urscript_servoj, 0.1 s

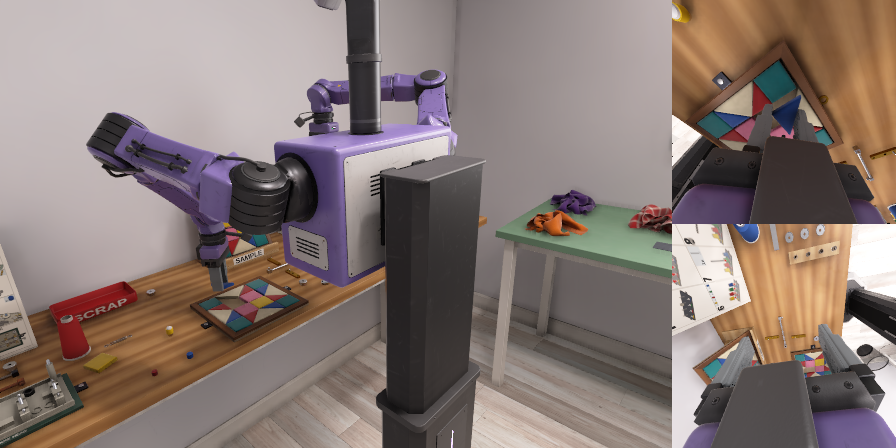R joints 140 51 47 96 85 106 -92, 510 -301 333, 0 0 -100, -100 -1 0, 94. L joints 114 27 40 104 -59 -57 122, 473 146 67, 0 0 -100, 71 -71 0, 33. Torso joints 837. Base. Camera -496 593 577, 69 -64 -33, -69 -72 -5
servoj([2.4475, 0.8878, 0.8198, 1.6675, 1.4889, 1.8472, -1.5998]) # right
rq_move(1) # right
servoj([1.9825, 0.4708, 0.6986, 1.8143, -1.0349, -0.9975, 2.1317]) # left
rq_move(166) # left
set_torso([0.837])
set_base([0.000, 0.000, 0.0000])

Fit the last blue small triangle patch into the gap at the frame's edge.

servoj([1.9793, 0.4560, 0.6970, 1.8215, -1.0431, -0.9876, 2.1539]) # left
rq_move(182) # left
set_base([0.000, 0.000, -0.0002])
